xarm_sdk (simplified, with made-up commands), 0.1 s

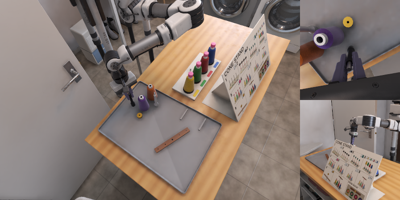R 557 -267 97, 17 0 -98, -4 -100 0, 12. Base. Camera 1020 -397 820, -45 23 -86, 60 79 -11
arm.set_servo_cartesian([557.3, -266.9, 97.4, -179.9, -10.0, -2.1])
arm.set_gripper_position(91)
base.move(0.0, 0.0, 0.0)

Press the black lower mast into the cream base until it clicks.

arm.set_servo_cartesian([557.6, -265.8, 119.4, -179.9, -10.0, -2.1])
arm.set_gripper_position(3)
base.move(-0.1, 0.0, 0.0)
